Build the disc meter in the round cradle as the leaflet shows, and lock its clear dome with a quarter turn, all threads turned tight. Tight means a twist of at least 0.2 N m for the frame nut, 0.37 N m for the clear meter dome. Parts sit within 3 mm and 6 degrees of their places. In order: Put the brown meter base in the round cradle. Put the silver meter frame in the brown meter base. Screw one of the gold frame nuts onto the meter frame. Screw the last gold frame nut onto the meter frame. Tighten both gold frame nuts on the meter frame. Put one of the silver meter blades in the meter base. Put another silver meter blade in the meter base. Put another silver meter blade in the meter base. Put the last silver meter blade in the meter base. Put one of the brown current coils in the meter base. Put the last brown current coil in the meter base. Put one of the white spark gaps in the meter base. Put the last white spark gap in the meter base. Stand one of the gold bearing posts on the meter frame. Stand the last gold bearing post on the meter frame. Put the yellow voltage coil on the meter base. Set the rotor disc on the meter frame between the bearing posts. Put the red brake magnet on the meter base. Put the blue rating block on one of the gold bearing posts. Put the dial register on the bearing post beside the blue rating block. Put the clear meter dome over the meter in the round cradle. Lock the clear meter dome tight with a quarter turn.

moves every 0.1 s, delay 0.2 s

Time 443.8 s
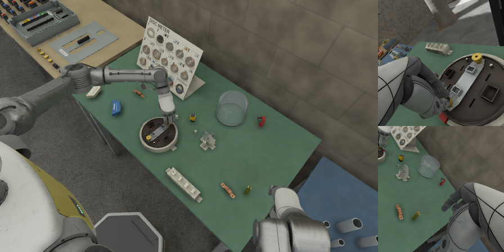C558 R565682295500600500523500597054t511502634i516599635m507547580r489543571e525610192 L475741415502600494466506594000t517457633i526440636m506440634r489444631e389670417

L484492485500496500500t499506502i500497501m500500501
L479495480500495500500
L484498485500496500500
Le495498501
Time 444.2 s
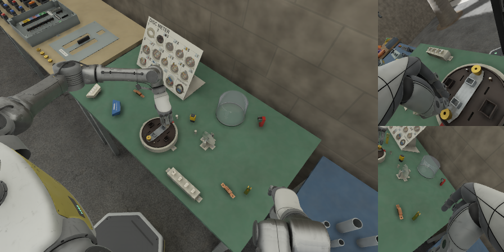C558 R564682295499600500523500597054t511502634i516599635m507547580r489543571e525609192 L471736410502600495463506593000t517456633i525441635m506439635r489439631e382669419

L499500499
L500500500499500500500
hold
hold
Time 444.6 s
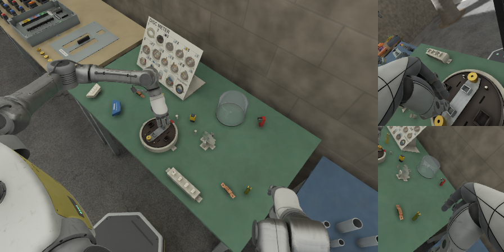C558 R564682295500600500523500597054t511502634i516599635m507547580r489543571e525609192 L468735407502600495460506592004t517459634i525440636m506439635r489439631e376668421

L492501494500499500500
L486503487500497500500
L481505481500495500500
L478506478500493499500
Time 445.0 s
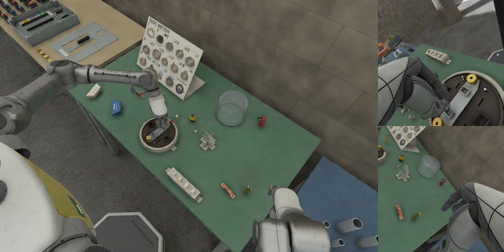C558 R564682295499600500523500597054t511502634i516599635m507547580r489543571e525609192 L466736406502600494459506591004t517459634i525440636m506439635r489439631e375668420

L478507478500493499500
L480507480500494500500
L484505484499496500500
L488504488499497500500
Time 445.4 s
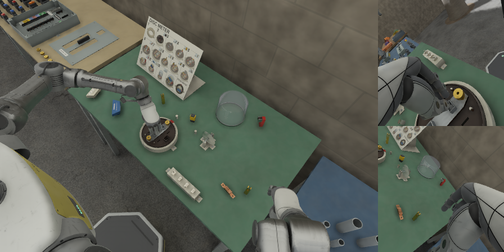C558 R564682295499600500523500597054t511502634i516599635m507547580r489543571e525609192 L458739397503600495451506587004t517459634i525440636m506439635r489439631e363670420

R499499500 L493502494
hold
hold
L499500499
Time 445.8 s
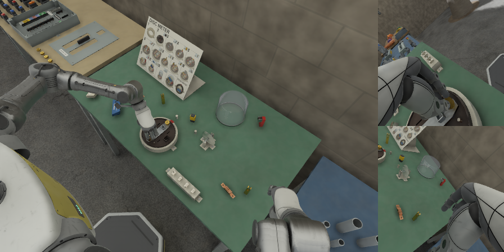C558 R564682295500600500523500597054t511502634i516599635m507547580r489543571e525610192 L454740392503600495447506585004t517459634i525440636m506439635r489439631e357671419

L499500499
L498501499
L498503500
L498503500
L499503500
L499503499
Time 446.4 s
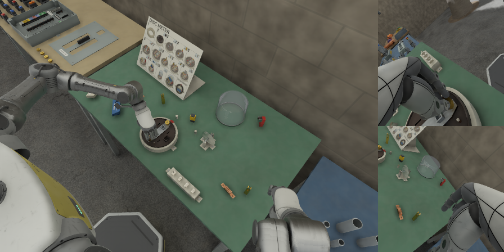C558 R564682295500600500523500597054t511502634i516599635m507547580r489543571e525610192 L454741392503600495447506585004t517459634i525440636m506439635r489439631e357672419

L498505499
L498507500
L498509500
L498512500
